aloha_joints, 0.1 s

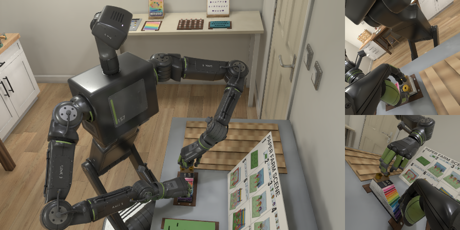R joints 50 41 -94 114 36 -18 27, 330 32 42, -2 40 -92, 41 84 36, 0, tips 21 44 80, 17 48 125, 6 44 74, -10 40 66, -22 38 60. L joints 77 50 -104 117 108 -60 -78, 280 131 81, 1 1 -100, 69 72 1, 25, tips 15 -26 124, 24 -67 125, 6 -67 125, -10 -41 65, -21 -39 59. Torso joints 469. Base. Camera 914 -488 1069, -59 51 -63, 69 72 -7
[1.336, 0.876, -1.816, 2.043, 1.884, -1.049, -1.369, 0.27, 0.015, -0.026, 0.124, 0.024, -0.067, 0.125, 0.006, -0.067, 0.125, -0.010, -0.041, 0.065, -0.021, -0.039, 0.059, 0.870, 0.718, -1.635, 1.983, 0.634, -0.309, 0.465, 0.00, 0.021, 0.044, 0.080, 0.017, 0.048, 0.125, 0.006, 0.044, 0.074, -0.010, 0.040, 0.066, -0.022, 0.038, 0.060, 0.469, 0.000, 0.000, 0.000]

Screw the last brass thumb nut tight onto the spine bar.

[1.332, 1.006, -1.858, 2.169, 1.710, -0.799, -0.957, 0.26, 0.015, -0.026, 0.124, 0.024, -0.067, 0.125, 0.006, -0.067, 0.125, -0.010, -0.041, 0.066, -0.021, -0.039, 0.059, 0.871, 0.717, -1.636, 1.981, 0.634, -0.308, 0.465, 0.00, 0.021, 0.044, 0.080, 0.017, 0.048, 0.125, 0.006, 0.044, 0.074, -0.010, 0.040, 0.067, -0.022, 0.038, 0.060, 0.470, 0.000, 0.000, 0.000]
